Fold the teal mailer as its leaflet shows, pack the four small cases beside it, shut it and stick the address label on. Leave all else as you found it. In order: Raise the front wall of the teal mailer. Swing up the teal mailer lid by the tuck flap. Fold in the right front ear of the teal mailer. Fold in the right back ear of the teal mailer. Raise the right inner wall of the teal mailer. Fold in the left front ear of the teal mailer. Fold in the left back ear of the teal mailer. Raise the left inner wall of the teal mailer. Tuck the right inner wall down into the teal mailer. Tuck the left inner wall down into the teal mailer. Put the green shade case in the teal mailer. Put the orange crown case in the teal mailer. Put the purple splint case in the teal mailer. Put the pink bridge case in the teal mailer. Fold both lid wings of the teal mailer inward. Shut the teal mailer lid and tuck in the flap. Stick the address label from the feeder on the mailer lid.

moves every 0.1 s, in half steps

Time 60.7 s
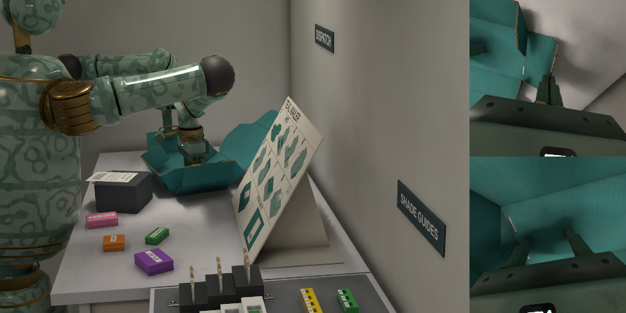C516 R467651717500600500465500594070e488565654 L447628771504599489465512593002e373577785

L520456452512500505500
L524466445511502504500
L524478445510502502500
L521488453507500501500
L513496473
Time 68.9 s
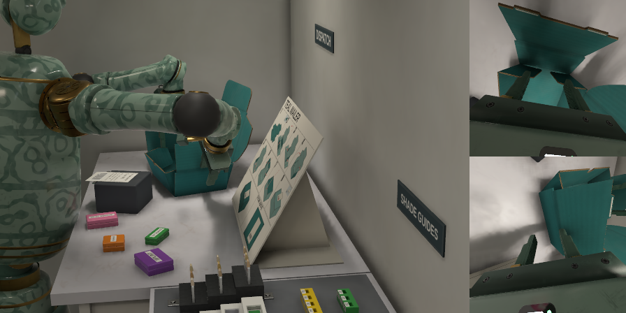C516 R478636693477577560472436571045e481573591 L453632756501600500593499536067e385591775

R497500513
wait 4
R501502502
hold
hold
R498492505 L501526497499500503460
R496482511 L501532493
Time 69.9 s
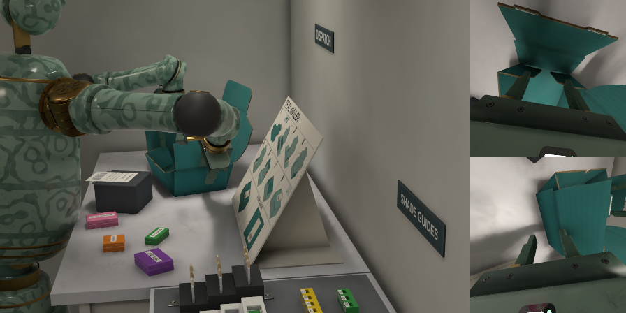C516 R477636693477576560472435571045e481573591 L454632756501600500593499536067e385592774

R497478515 L502532490
R495480516 L504524491
R491494522 L501522493500500500500
R489510532497500499500
R489520532488500495500 L500520500499500503500
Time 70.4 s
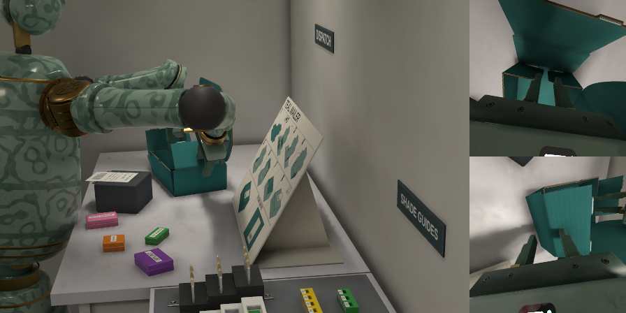C516 R475632699477577560472436572045e484571597 L454635754501600500593499536026e385593774

R490526525476500492500
R495530516461500486500
R498530510450500481500 L499520503
R500534504442500478500
R502540499442500478500
